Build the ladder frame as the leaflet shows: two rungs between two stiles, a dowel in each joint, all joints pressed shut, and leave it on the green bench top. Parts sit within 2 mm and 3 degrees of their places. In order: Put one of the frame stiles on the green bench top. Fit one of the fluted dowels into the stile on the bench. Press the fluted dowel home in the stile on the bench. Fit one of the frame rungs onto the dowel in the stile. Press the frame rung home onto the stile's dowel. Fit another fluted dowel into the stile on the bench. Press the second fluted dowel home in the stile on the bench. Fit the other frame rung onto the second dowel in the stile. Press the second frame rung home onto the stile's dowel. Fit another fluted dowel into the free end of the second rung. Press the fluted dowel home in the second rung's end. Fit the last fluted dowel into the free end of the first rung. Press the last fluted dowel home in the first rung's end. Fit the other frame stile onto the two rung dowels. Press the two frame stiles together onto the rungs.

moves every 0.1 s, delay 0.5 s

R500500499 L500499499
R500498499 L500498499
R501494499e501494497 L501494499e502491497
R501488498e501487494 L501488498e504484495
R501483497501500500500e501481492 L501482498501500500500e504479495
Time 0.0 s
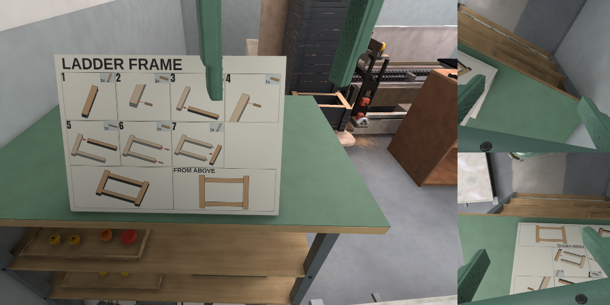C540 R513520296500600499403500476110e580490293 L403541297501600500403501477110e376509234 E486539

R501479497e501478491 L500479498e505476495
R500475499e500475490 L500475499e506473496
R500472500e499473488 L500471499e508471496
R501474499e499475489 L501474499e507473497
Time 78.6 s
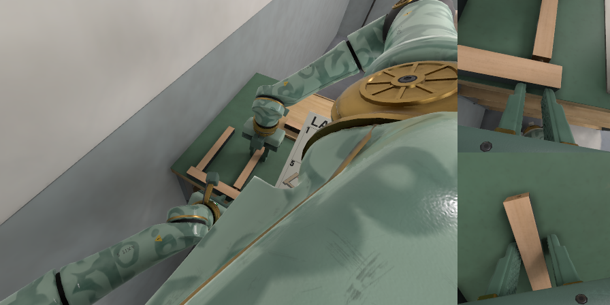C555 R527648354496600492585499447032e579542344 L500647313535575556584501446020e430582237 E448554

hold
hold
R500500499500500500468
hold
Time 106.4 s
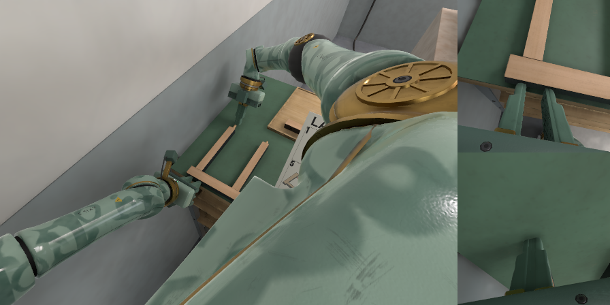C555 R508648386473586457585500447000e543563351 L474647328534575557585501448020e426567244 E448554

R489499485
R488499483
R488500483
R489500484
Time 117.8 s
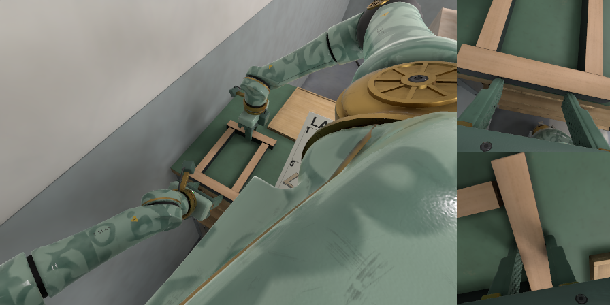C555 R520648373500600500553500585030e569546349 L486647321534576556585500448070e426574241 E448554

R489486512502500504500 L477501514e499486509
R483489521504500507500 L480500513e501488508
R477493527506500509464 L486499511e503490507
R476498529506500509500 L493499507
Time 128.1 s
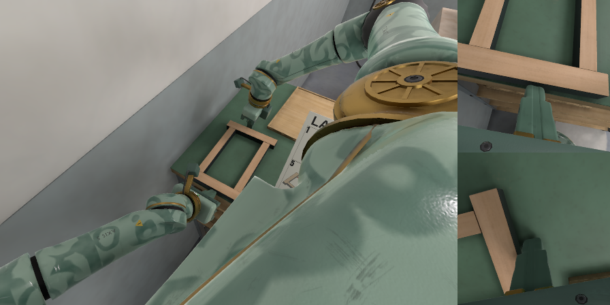C555 R523648379490599505553501585000e575544346 L492647317534576556585500447000e427577239 E448554

R505499493
R498500493
R494500491
R492499488
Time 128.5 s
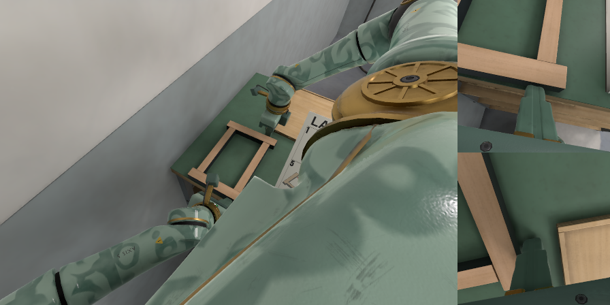C555 R537648371498600501553500585000e581541343 L501647312534576556585500448000e430582237 E448554

R490499485
R488500482
R487500482
R487500482
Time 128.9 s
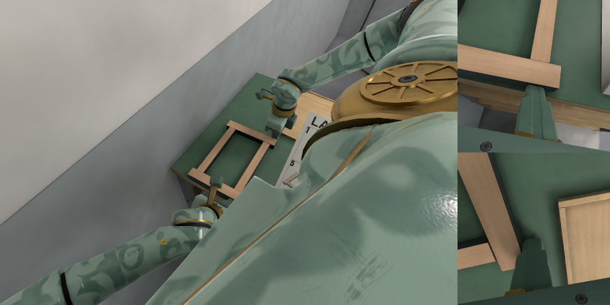C555 R539648368500600500553500585000e582540342 L501647312534576556585500448000e430582237 E448554

hold
hold
hold
R493500492
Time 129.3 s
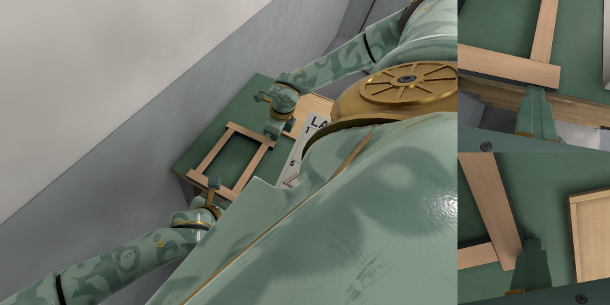C555 R538648366501600502554498584000e582540342 L500647310533576555585501448000e429581237 E448554

R497500499
R501500505 L507500509
R503501509 L502500507
R500500509499500502500 L492500508
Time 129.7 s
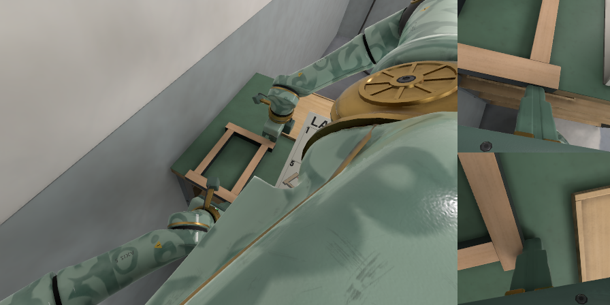C555 R538648365502600503554496584000e582540342 L499647309533577555585501448000e428581237 E448554

R494499510500500502500 L482500509
R483499514501500503500 L474500513
R474499518502500504500 L469500517
R468500522504500505500 L468500519
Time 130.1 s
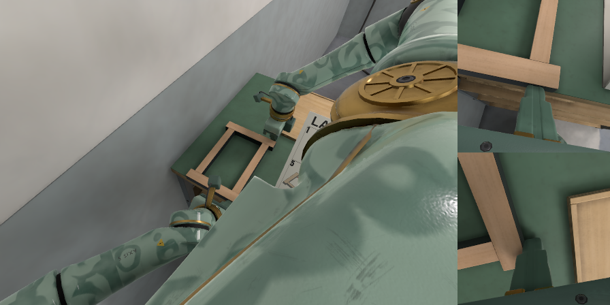C555 R539648367500600501553499585000e582540342 L500647311533576555585500448000e430581237 E448554

R465499524504500506500e479507511 L468500519
R463499524504500506500 L470500519
R463498524504500506500 L471500518e499481511
R466500522504500505500 L477500515e501484511
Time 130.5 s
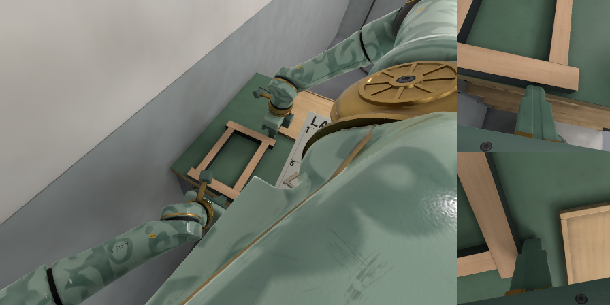C555 R536648371497600501553501585000e580541344 L494647315534576556585500448000e427578239 E448554

R469499520504500505500 L484499512e504487509
R476499514503500504500 L492499507e504492506
R485499508502500503500 L498499503e503497503
R492499501 L500500501e502500501
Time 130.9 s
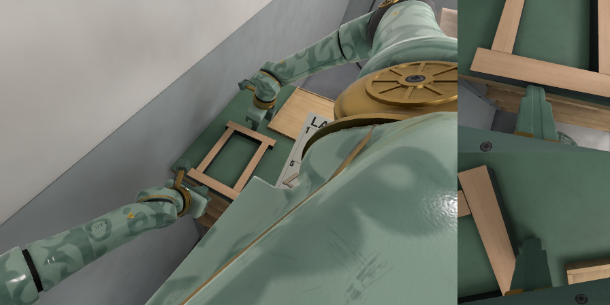C555 R519648382488599506553501585000e569546349 L479647324534575556585500448000e425568244 E448554

R494499495 Le501500501
R494500490
R494500488
R491499485
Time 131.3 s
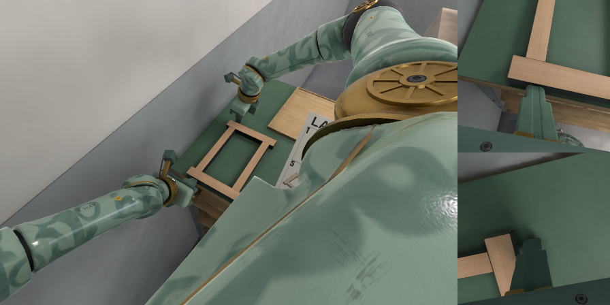C555 R509648389483598510553501585000e564548351 L474647328534575556585500448000e426564246 E448554

R489499483
R488500482
R488500482 L508497505
L509497506502501498500
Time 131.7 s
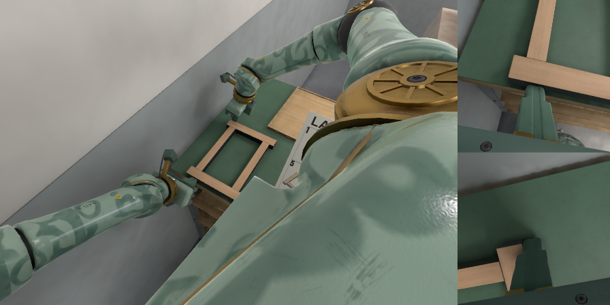C555 R506648388482598511553500585000e563548351 L473647329534576556585500448000e426564246 E448554

hold
hold
hold
R493500490 L512496510
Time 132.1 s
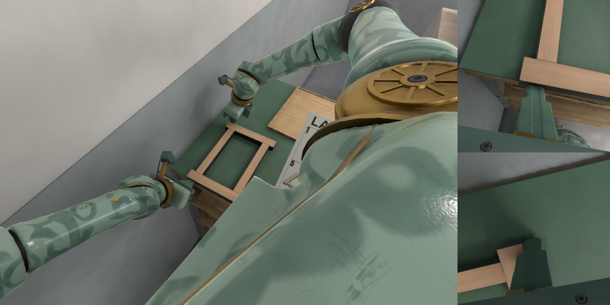C555 R504647386483598513554498584000e563548351 L471648327533577555586501448000e425564246 E448554

R495500494 L513496512e510509502
R499500500 L514497514e512511501
R501500503 L514498513e513511502
R502500504 L512497512e511509502
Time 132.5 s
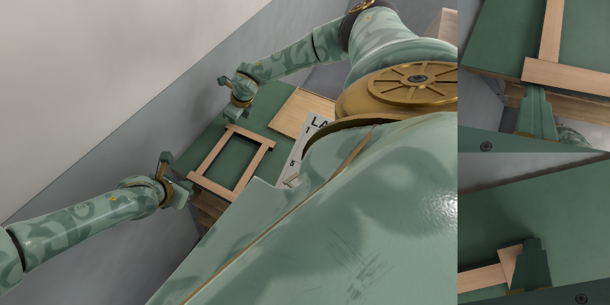C555 R504647385483598514554497584000e563548351 L471648327533577554585501448000e424563246 E448554

R502500503 L509498509e508509500
R502500504
R503499506 L505498503
R503495504 L503496501
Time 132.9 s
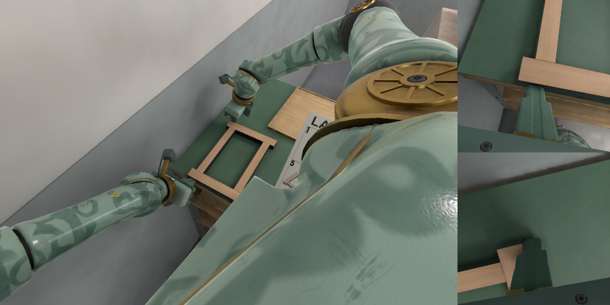C555 R506648388483598513553498585000e563548351 L473647329533577555585501447000e427565246 E448554

R503489501 L500493499e495500497
R504480494 L498485498e489495496
R505473485 L499477497500500500540
R508469473 L498470497
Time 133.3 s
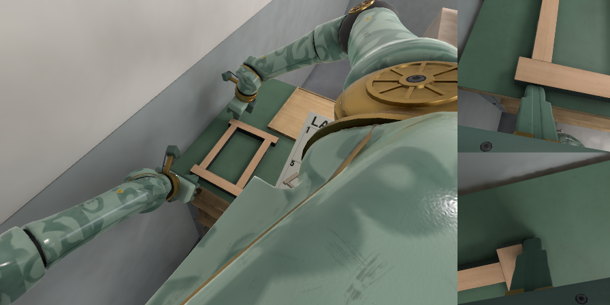C555 R507648391482598511553500585000e563549351 L475647332534576556585500447000e429567246 E448554

R509468463500500500540 L500467498
R510469459500500500540 L500473499
R509472460500501500540 L501482500
R507479469499501500540 L500491500
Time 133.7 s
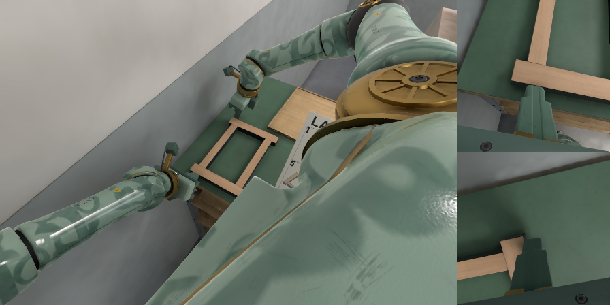C555 R509642390481598511553501585000e566546350 L475643331534575556585500447000e427566245 E448554

R505486479499500500540
R502493489499500499540
R501497496500500499522
hold
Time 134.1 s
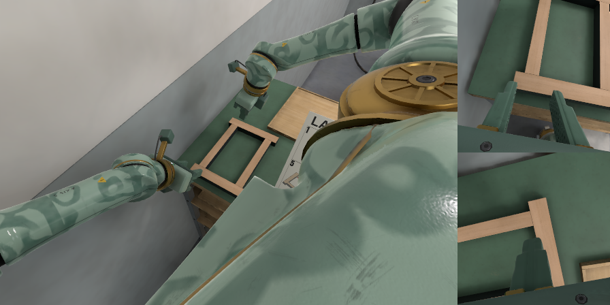C555 R513629375482598512553500585000e579540345 L475631331534576556585500447040e421559246 E448554

hold
hold
hold
hold
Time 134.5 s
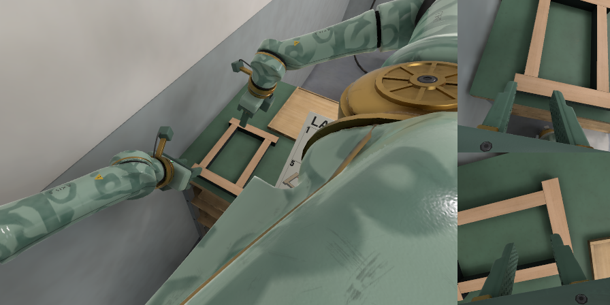C555 R514623368482598512554500584050e585537340 L475629331534576556585500447040e420557246 E448554

hold
hold
hold
hold
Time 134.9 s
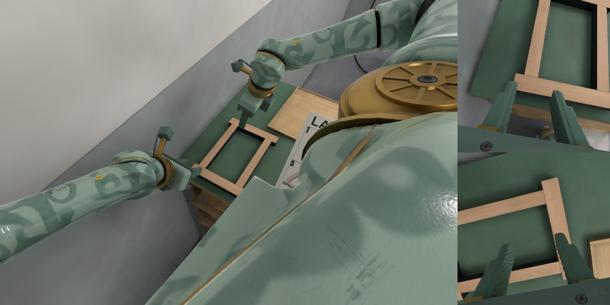C555 R514624368482598512554499584050e585537340 L475629331534576556585500447040e420557246 E448554

hold
hold
hold
hold
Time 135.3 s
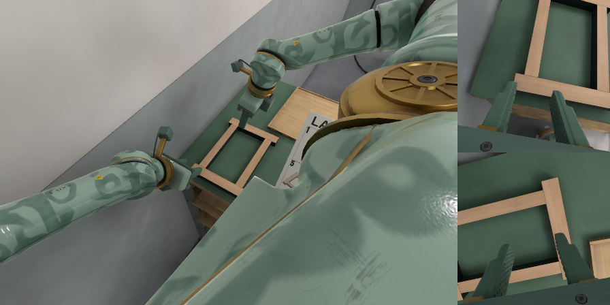C555 R514624368482598512553500584050e585537340 L475629331534576556585500447040e420557246 E448554

done
